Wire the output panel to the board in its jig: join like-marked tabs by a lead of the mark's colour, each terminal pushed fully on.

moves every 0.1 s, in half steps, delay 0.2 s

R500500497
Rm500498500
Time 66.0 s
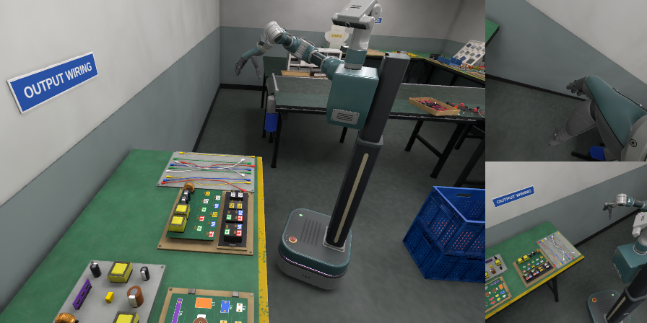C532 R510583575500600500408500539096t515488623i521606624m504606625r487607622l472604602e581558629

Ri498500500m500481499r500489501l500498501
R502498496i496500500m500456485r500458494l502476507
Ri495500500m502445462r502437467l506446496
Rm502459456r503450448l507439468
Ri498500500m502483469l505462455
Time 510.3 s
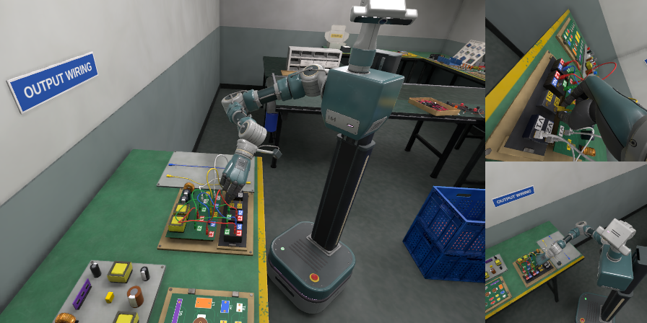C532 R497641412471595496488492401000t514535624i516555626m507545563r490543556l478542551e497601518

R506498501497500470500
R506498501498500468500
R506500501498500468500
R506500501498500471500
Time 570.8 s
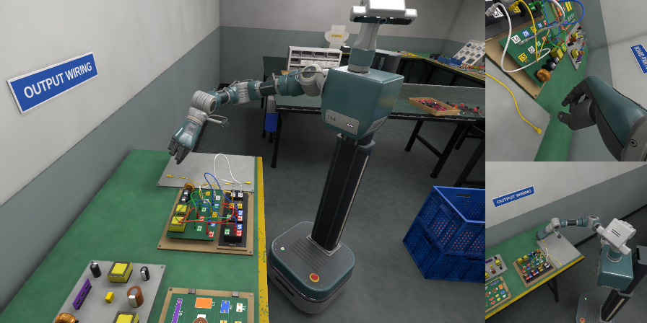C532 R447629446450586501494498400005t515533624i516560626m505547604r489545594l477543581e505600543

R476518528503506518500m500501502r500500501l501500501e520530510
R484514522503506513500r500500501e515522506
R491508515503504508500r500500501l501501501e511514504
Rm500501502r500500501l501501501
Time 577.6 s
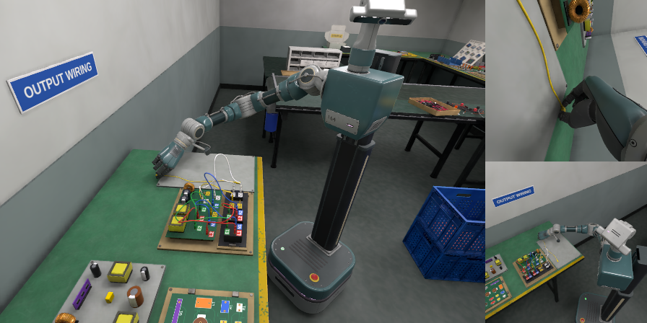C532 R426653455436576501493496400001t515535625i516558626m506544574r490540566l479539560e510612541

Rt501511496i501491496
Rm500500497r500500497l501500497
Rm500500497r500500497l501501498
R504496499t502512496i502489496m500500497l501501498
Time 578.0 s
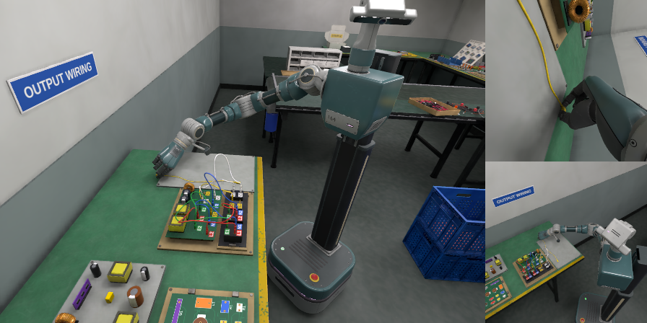C532 R426653455436576501493496400000t515536624i516557625m506544571r490540563l479539557e510612541

R504486499504498499500t502514496i502487495m500500497r500500497l500500498
R506470498509496498500m500500497l500500498
R520448497506498495500i502486495m500500497r500501497l500500498
R538432496504498492500m500500497l500501498
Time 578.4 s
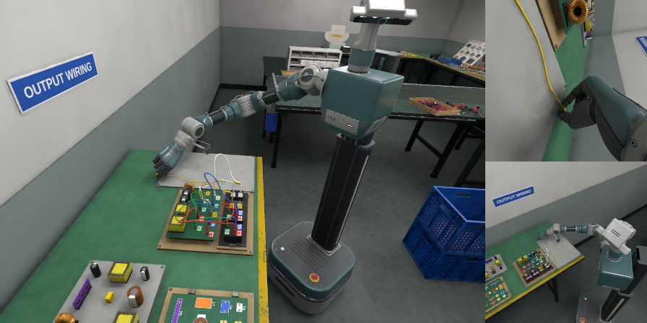C532 R426650455436577502495499400000t515536624i516557625m506544568r490540560l479540554e509610541

R550416496501498489500
R558406496501500484500t502514495m500500497r500501498l500501498
R559404495499500483500
R561404493501500484500
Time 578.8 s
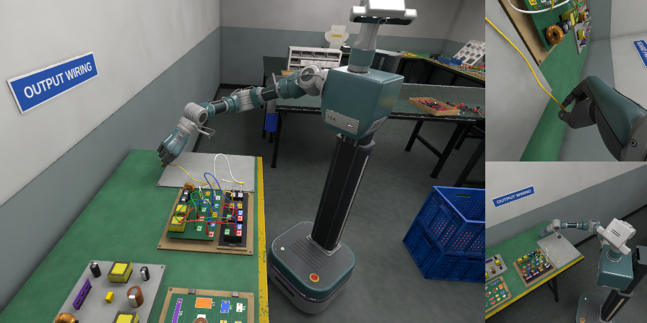C532 R436634454442582503495500400000t515536624i516556625m506544565r490541557l478541552e507603544

R559404495499500486500m500501499r499501499
R561404493498500484500
R559404495499500483500
R559402495501500484500
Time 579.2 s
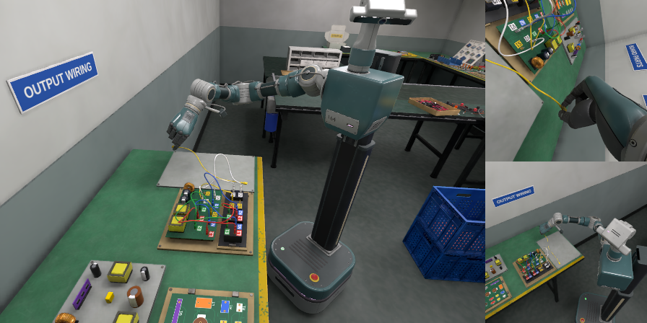C532 R448614453452588502495500400000t515536624i516557625m506545563r490542556l478541551e504597545

R561404493501500484500
R561406493501500484500
R561406493501500484500
R564406494499500486500
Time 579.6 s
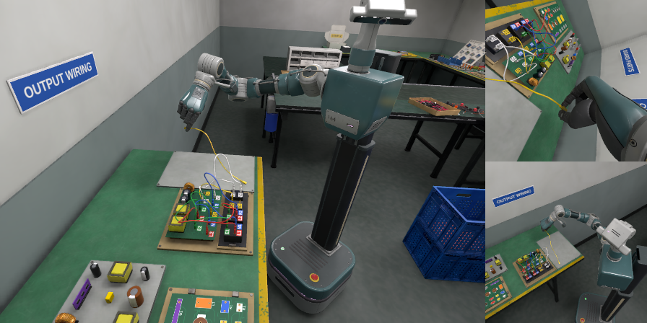C532 R461594452462593502495501400000t515537624i516557625m506545563r490542556l478541551e500591540

R571412491499500486500
R579420487499500486500
R586432484499500486500
R592442482500500487500e485454471
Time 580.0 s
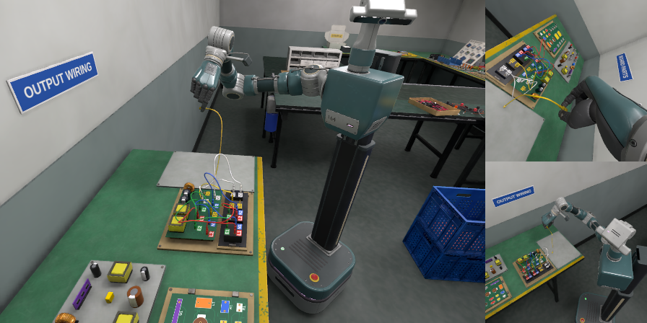C532 R476575450472596501495500400000t515537624i516557625m506545563r490542556l478541551e495584531

R600456478501500489500e489444486
R604466475500500490500e491448482
R606476466500500490500e490458470
R602484459500500490500e489460460
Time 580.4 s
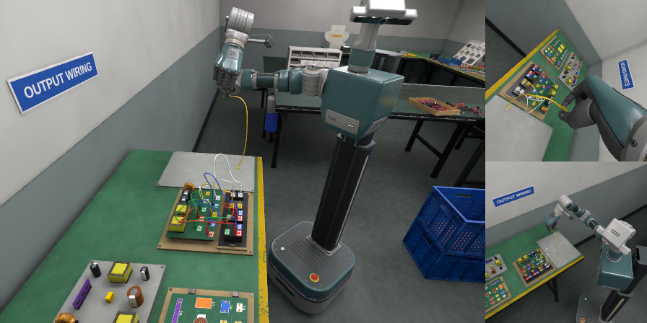C532 R497565446480598502495501400000t515537624i516557625m506545563r490542556l478541551e492574525

R598492450500500490500e492468441
R592500439497500490500
R580524433497502490500
R567548436497502490500
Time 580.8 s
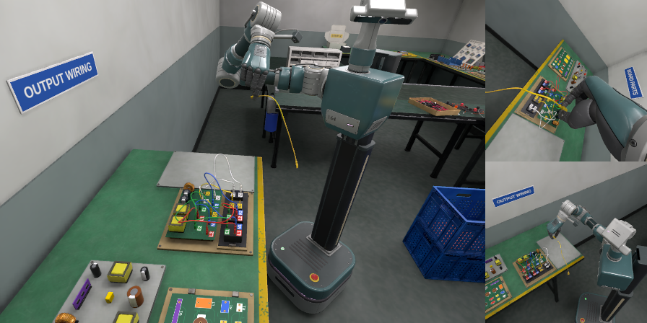C532 R517563435487599501495500400000t515537624i516557625m506545563r490542556l478541551e490566512

R546574449497504490500
R529592462494504489500
R514604479493504491500
R505608491494506492500
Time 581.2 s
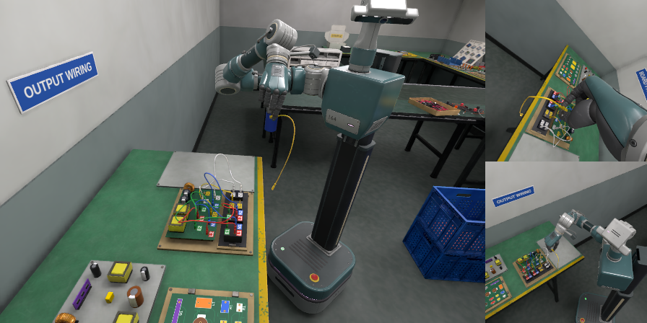C532 R528578423494600499492499400000t515537624i516557625m506545563r490542556l478541551e490574503

R496608498495506491500e515584549
R485604497494506489500
R459594493493506485500
R434580493494506482500
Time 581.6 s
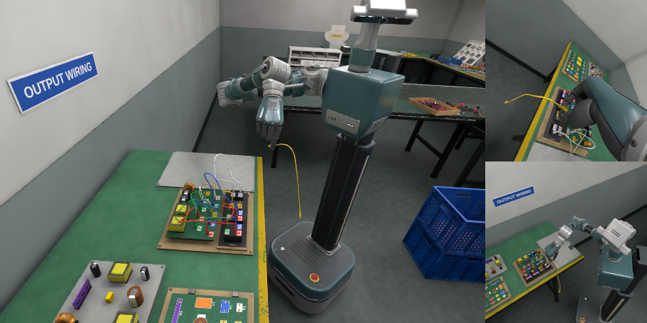C532 R527601422501600496488496401000t515537624i516557625m506545563r490542556l478541551e493591513

R412562495497504480500
R401548496497502480500
R399546500497502480500
R402552507498500481500
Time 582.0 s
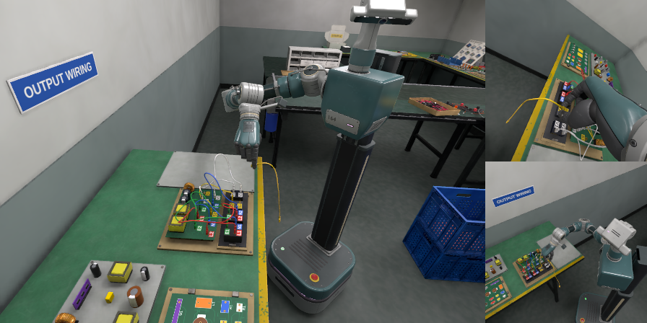C532 R509616421516598493484495401000t515537624i516557625m506545563r490542556l478541551e497598525

R414564516498500484500
R425574520497502487500
R436576522499502488500
R441568518498500491500
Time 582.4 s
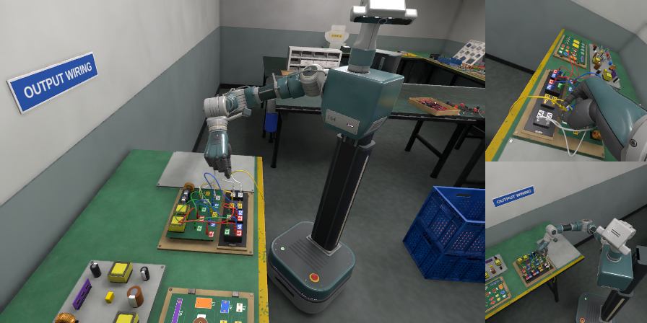C532 R490629424529595491483496401000t515537624i516557625m506545563r490542556l478541551e500602529

R448544505499500496500
R458520495
R477504493
hold
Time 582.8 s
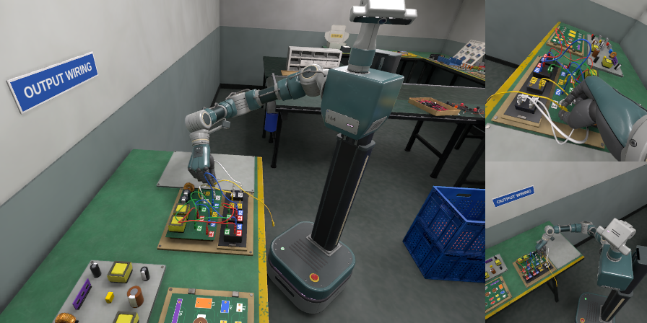C532 R479639425533594490483496402000t515536624i516557625m506545563r490542556l478541551e501605527

hold
R502496499500500500500
R502498499
hold
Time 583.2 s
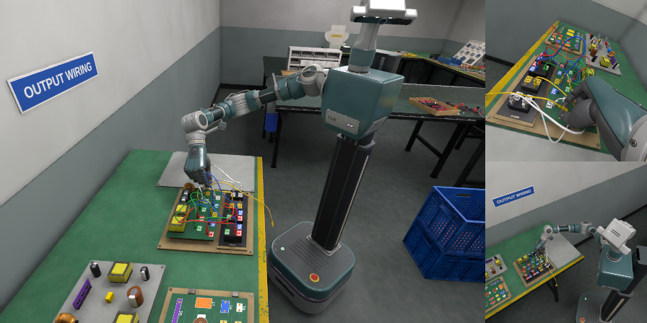C532 R478639425533594490483496402000t515536624i516557625m506545563r490542556l478541551e500605526

hold
R500506500
R497514500
R496516498503498500500
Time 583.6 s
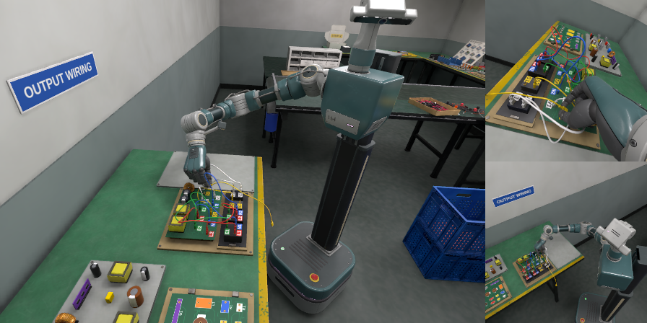C532 R478640425533594490483496402000t515536624i516557625m506545563r490542556l478541551e501605526

R496516498
R497510500
hold
hold
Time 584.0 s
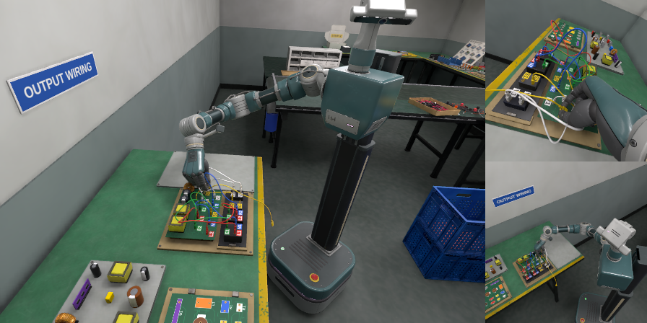C532 R476643425533594492484497401000t515536624i516557625m506545563r490542556l478541551e501606524

hold
R500502500
R497504500
R497504500
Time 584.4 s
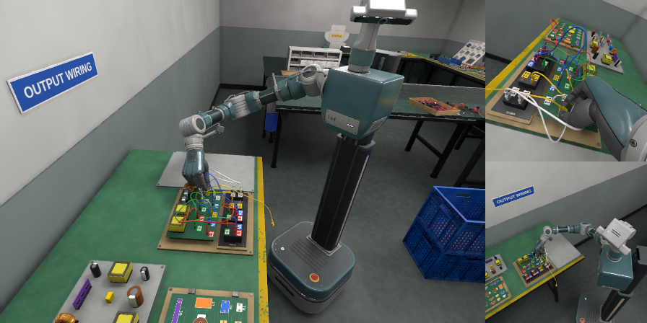C532 R476643425533594492484497401000t515536624i516557625m506545563r490542556l478541551e501606524

R497502500
R497500500500500503500
R497498500501500507500
R498496501500502510500
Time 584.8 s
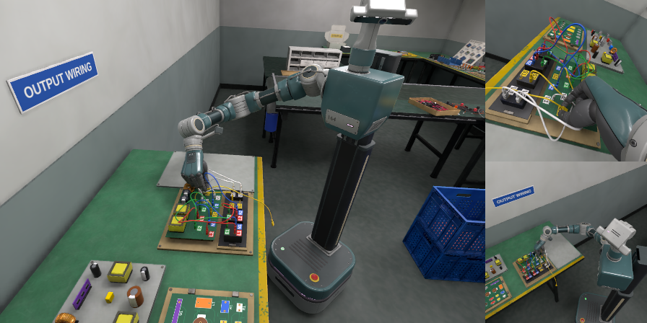C532 R475644425533594492484497401000t515536624i516556625m506545563r490542556l478541551e501607524

R498496501500502510500
R498498501500500510500
R498498501500500510500
R497498500500500510500
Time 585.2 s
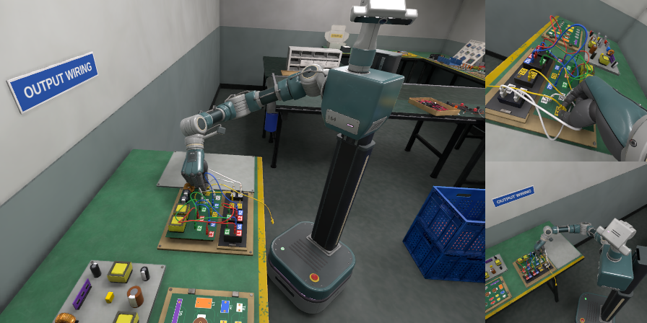C532 R474644425526596491484496401000t515536624i516556625m506545563r490542556l478541551e501606525

R497498500502500509500
R497498500502500509500
R497500500500502510500
R498502501
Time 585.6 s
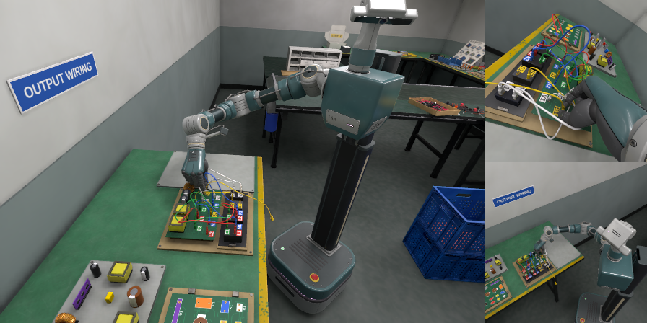C532 R474643425520598492485495401000t515536624i516556625m506545563r490542556l478541551e501605526

hold
R498502501501500502500
hold
hold
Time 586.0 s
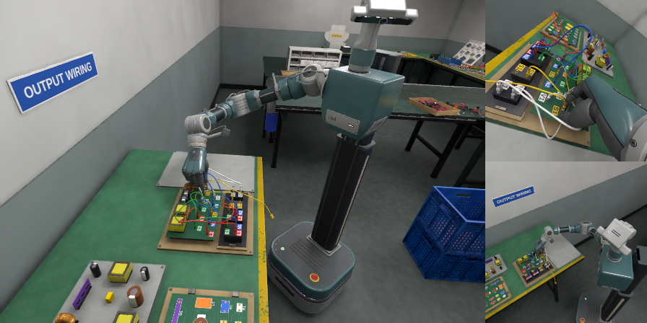C532 R473643425517598492485495401000t515536624i516556625m506545563r490542556l478541551e501605527

hold
hold
hold
R500502500t502520493i504482492r500501500
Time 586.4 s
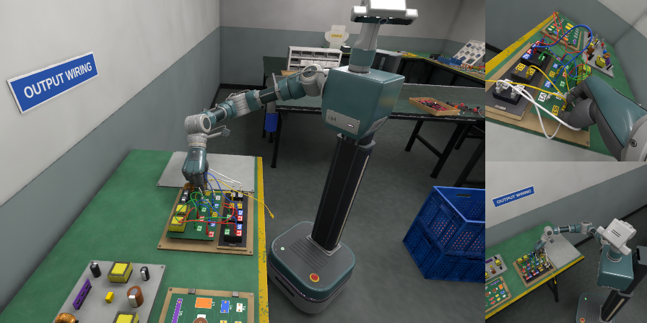C532 R473643425517598492485495401000t515536624i516556625m506545563r490542556l478541551e501605527

R500504500t502524491i504478490
R500508500t502524490i502477489
R503510500
R501512502
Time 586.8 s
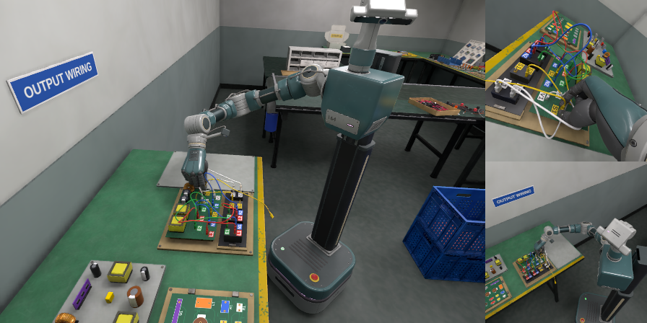C532 R473644425517598492484495401000t514537624i519556625m506545563r490543556l478541551e501605527

hold
hold
hold
hold
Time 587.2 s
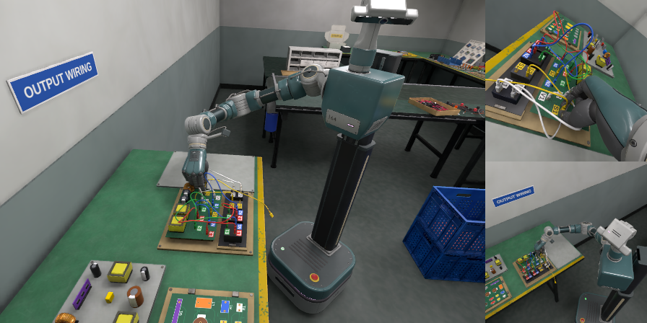C532 R473644425517598492485494401000t514537624i518556625m506545563r490543556l478541551e501606527

hold
hold
R500512500t504526488i503474487
R500514500t504527488
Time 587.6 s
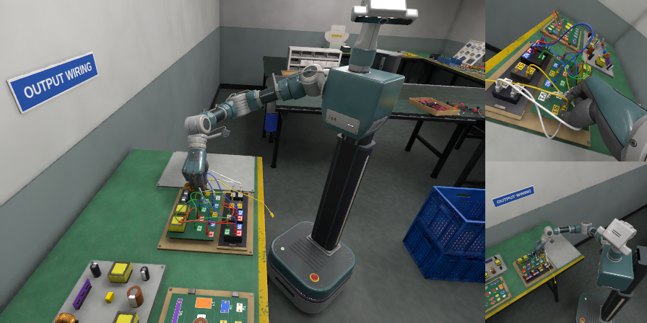C532 R473644425517598492485494401000t514537624i518556625m506545563r490543556l478541551e501606527

R501516502
R500518503
R500518503
hold
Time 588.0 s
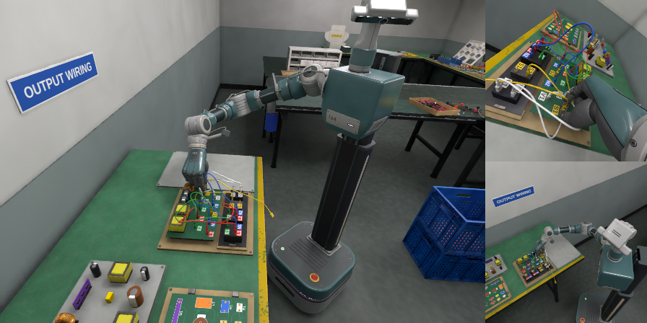C532 R473644425516598491485494401000t514537624i518555625m506545563r490543556l478541551e501606527

hold
hold
R500506500t504524490i503477489m500499501r500500501l500500501
R502498499t503513496i501488495m500499505r500500503l501498502
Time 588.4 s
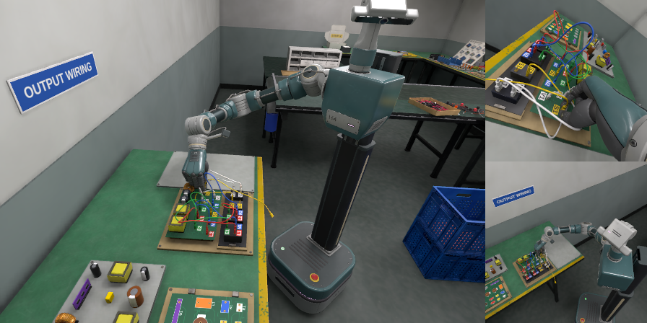C532 R473645425516598491485494401000t514537624i518555625m506545563r490543556l478541551e501606527

R502498499t501500500i499501500m500497507r500498507l501498505
Rt501497500i498505500m500499506r500498508l501498507
Ri498505500
R503500500t501498500i498505500m500500502r500499503
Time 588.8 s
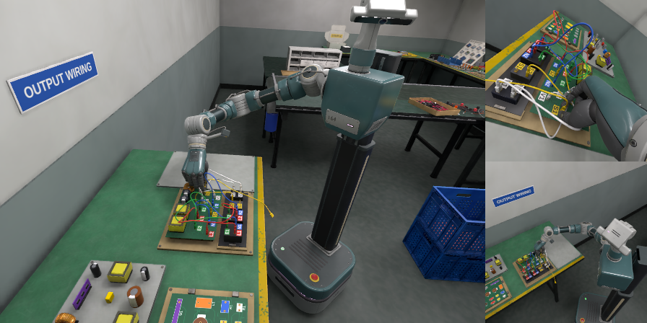C532 R473644425517598492485495401000t514534624i517557625m506543569r490541563l479539556e501606527

Ri498506501m500500503l500500502
Rm500500504r500500501l500500501
R500496500t501499500i498506501m500501504
R500488503502500506500i498506501m500501504
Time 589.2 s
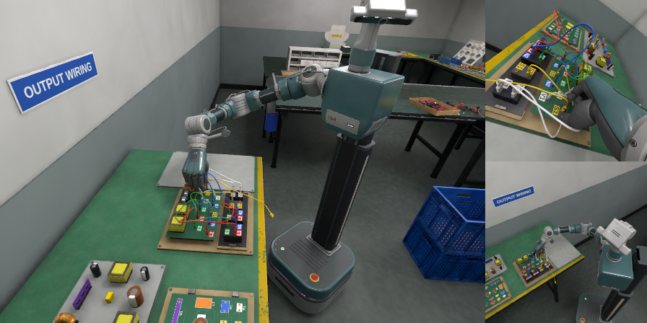C532 R474644425517598492485495401002t515533624i516558625m506543572r490540566l479539560e501606527

R500480503503500510500i498507501m499501504
R500482503
Ri498506502
Rt500502499i500501500m500500499
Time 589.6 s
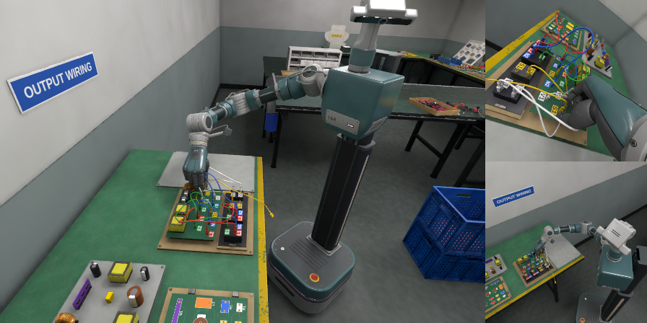C532 R473642425512599494485496401002t516534624i516559625m506544576r490540566l479539560e500604527

Rt500507498i501495498m501500497r500500498l500501498
Ri501495498r500500497l501500497
Rt499505499i500496499m500500497r500500497l501500497
Rt499505499i500496499m500500497r500500497l501501497
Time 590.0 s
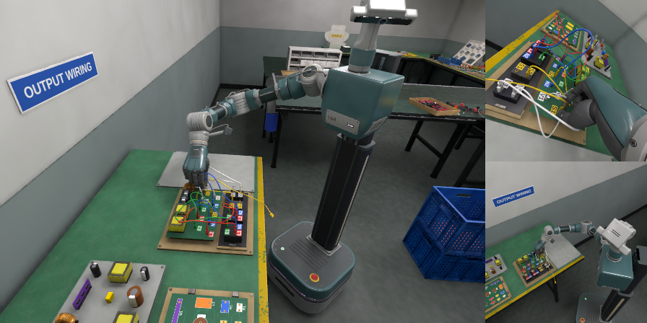C532 R473641426512599494485496401000t516538623i517556624m506544574r490540564l479539558e500604527

Rt500505499m500500497r500500497l501500498
R502498499500502503500t500506498i501495498m500500497r500500497l500500498
Rt500506498i501494498m500500497r500500497l500500498
R504498499498500501500t500507498m500500497l500500498
